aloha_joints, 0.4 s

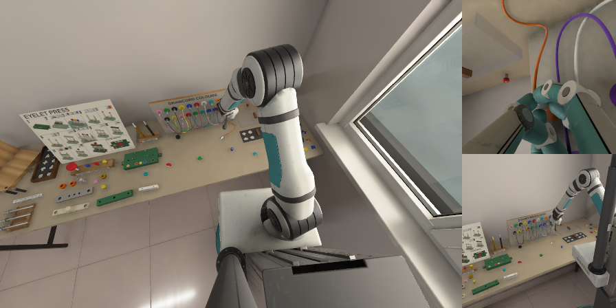R joints -19 36 109 -96 19 92, 694 128 134, 64 -13 -76, 75 33 57, 30, tips 0 28 100, 7 -6 144, 12 16 147, -12 17 147, -6 -7 144. Torso joints 709. Base. Camera 5 182 837, 48 -4 -87, -8 -100 0
[-0.324, 0.634, 1.908, -1.681, 0.335, 1.613, 0.19, 0.000, 0.028, 0.100, 0.007, -0.006, 0.144, 0.012, 0.016, 0.147, -0.012, 0.017, 0.147, -0.006, -0.007, 0.144, 0.709, 0.000, 0.000, 0.000]

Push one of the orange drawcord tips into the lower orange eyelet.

[-0.316, 0.652, 1.869, -1.538, 0.332, 1.465, 0.18, 0.000, 0.028, 0.101, -0.011, 0.004, 0.131, 0.012, 0.016, 0.147, -0.007, 0.016, 0.146, 0.012, -0.002, 0.131, 0.709, 0.000, 0.000, 0.000]
